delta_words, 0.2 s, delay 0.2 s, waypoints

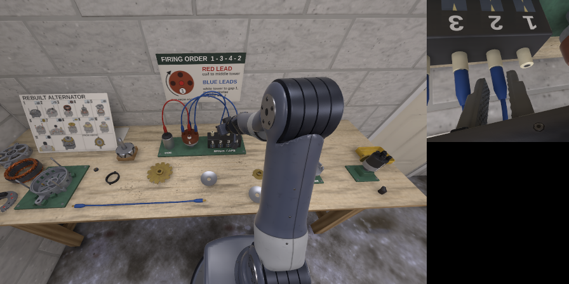R 43 534 605, -31 70 64, -90 2 -44, 24. Base. Head -2 46. Camera 663, 0 72 69, 100 0 0

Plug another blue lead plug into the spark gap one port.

R right 3 up 22 near 50 tipnear 5 ccw 5 tipright 1 open 3 B500500500
